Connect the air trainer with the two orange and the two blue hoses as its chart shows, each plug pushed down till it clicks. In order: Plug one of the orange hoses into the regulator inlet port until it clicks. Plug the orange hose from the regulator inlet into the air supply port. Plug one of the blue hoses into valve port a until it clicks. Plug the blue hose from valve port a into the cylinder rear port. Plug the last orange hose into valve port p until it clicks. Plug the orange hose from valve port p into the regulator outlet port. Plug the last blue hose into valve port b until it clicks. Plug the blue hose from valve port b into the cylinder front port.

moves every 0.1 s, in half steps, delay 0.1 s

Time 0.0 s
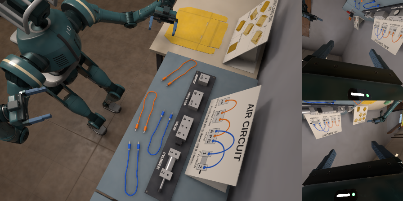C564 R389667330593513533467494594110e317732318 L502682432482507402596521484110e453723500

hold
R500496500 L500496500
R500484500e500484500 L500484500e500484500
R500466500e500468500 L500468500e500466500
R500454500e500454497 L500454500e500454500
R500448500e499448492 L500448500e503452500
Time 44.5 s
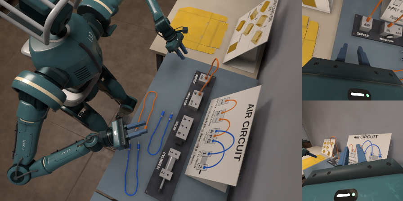C564 R485683308597486520520498402024e362696268 L534718421556579474458500409032e472658502

R522534514546498529500
R521534516544498531500
R521534516544498531500
R520534517546500532500
R518534519546500532500
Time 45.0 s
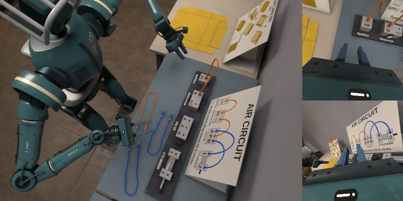C564 R491692311598504519515544411024e372692264 L534718421556579474458500409032e472658502

R519536522543500532500
R520536520543500532500
R518536519542502534500
R516538519541504536500e539492494
R516538522542504537500e541492496
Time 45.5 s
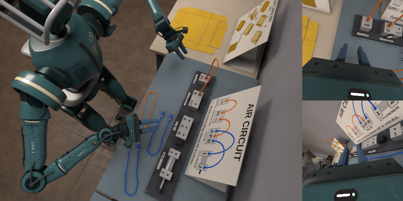C564 R496702317594526522495576436024e382692263 L534718421556579474458500409032e472658502

R517538520541504538500
R516536519538506539500
R514536521538508539500
R513536520537508540500
R513534520536510542500
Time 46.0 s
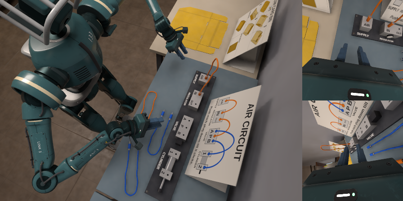C564 R500712322583548530462587468024e393692263 L534718421556579474458500409032e472658502

R514532518534510541500
R514532518533512540500e544500508
R512530517532514541500
R511528516530514543500
R511526516529514544500
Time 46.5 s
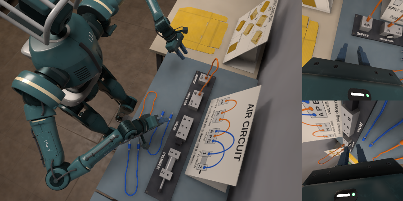C564 R504720327565565539429570500024e404693266 L534718421556579474458500409032e472658502

R512524517529514544500
R512522517526516545500
R511520516526516545500
R511516516526518545500
R509516514525518544500
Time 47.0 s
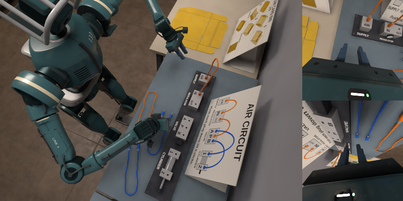C564 R507726331542576550409533526024e416694272 L534718421556579474458500409032e472658502

R510512513520516540500
R509508512516512535500
R506506509514510525500
R504504505510508517500
R502502504504504508500
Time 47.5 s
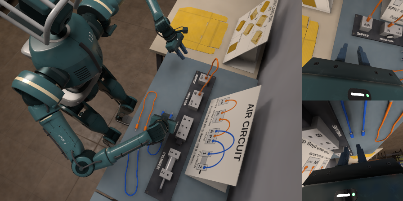C564 R508728334526578557408501539024e424694277 L534718421556579474458500409032e472658502

R502500501
R500500500500500500500
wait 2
R503516502
R504532508e502506507
R506542515500502500500
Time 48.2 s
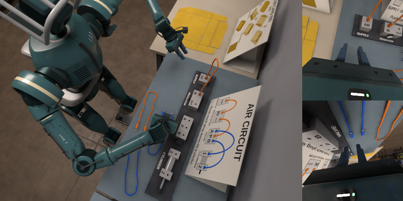C564 R509731334525578558408500540024e425695278 L534718421556579474458500409032e472658502

R510544517500504500500
R510546520
R508544519
R508536516
R506528512
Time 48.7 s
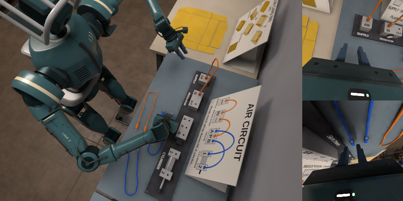C564 R511742339526578557409500541024e426699283 L534718421556579474458500409032e472658502

R504520508
R502512504
R502506501
hold
hold
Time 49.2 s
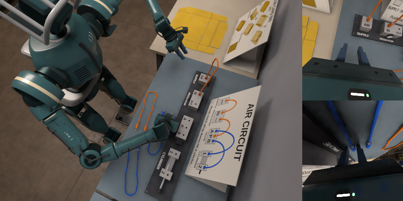C564 R512746341526578557409500541024e427701285 L534718421556579474458500409032e472658502

hold
hold
R500500500500500500476
hold
hold
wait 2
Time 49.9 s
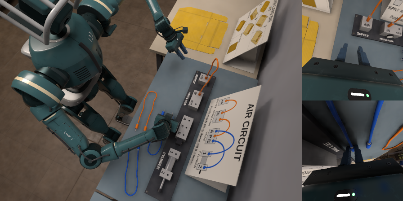C564 R512746341526578557409500541012e427701285 L534718421556579474458500409032e472658502

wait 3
R500480500
R501458498498498499500
R504436495490494490500
R505430496480488483500
R507438498471480476500
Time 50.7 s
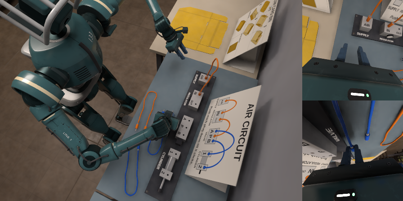C564 R513734340529580553408509537012e428696282 L534718421556579474458500409032e472658502

R507452498464476471500e515460484
R508464496463474470500
R509470494462472471500
R512474494459472474500
R514478495458474476500
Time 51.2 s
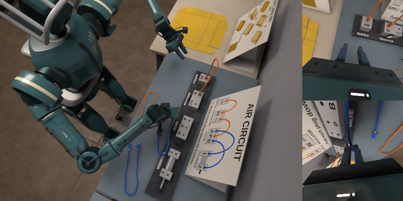C564 R515724339540586532409541505012e432687279 L534718421556579474458500409032e472658502

R514482495458472476500
R513484492457472478500
R515488494456472479500
R518492493454474481500
R518494493455474484500e521472508
